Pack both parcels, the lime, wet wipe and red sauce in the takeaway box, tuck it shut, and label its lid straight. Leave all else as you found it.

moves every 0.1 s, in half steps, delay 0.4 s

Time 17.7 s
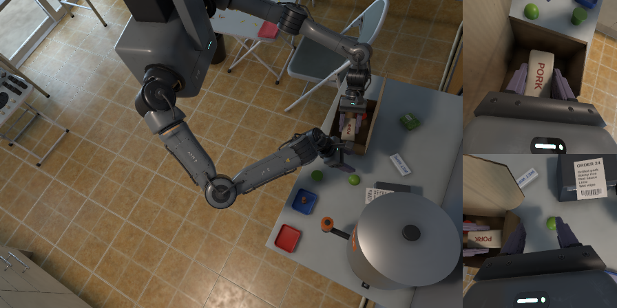C562 R553782365563577490485500401061e444727328 L556795404481571432404500527050e511722492

L501504502e501500502
hold
hold
hold
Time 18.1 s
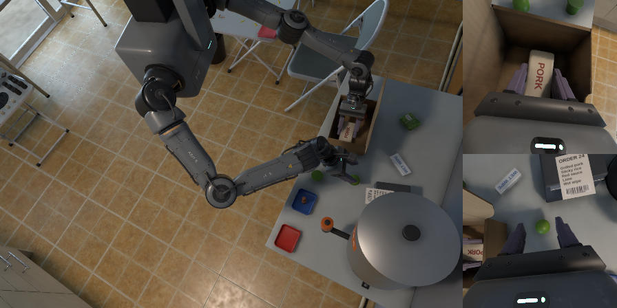C562 R554787358561578486477500403061e444728329 L555800404474570434407500536050e510714475

hold
hold
R504516499500500500496 L499480498500498500500e514500538
R509530498 L502456499500494500500e524506579
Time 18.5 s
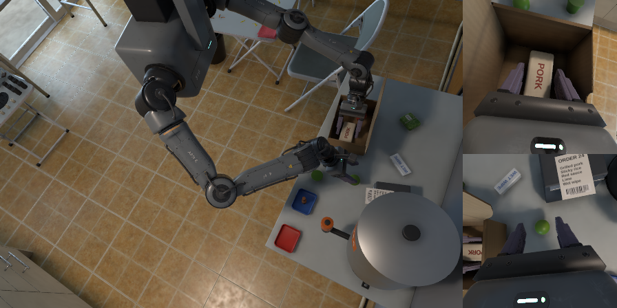C562 R554787358561578486477500403061e443727329 L555800404474570434407500536062e510714475

R513536500 L511442507500490500510e521512597
R512540498 L514434520491482502500
R509542495 L517426530483476504500
R509538498499500498496 L512426552474476506500
R508528501 L502432571470482507500
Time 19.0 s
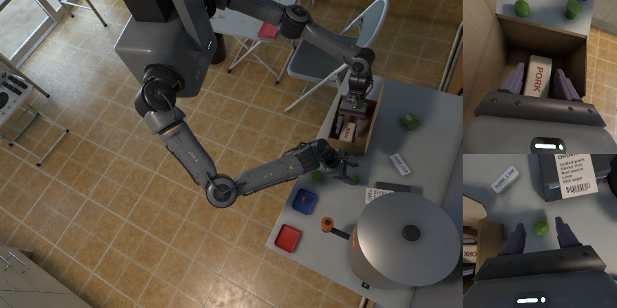C562 R555791357561578486477500403061e444728330 L555796404476570433406500534062e513715484

R503518497500500500496 L494442586471482506500
L486450590474478503500
R499500498500500500496 L482458593480472501500
L480464595484468500500e413524617
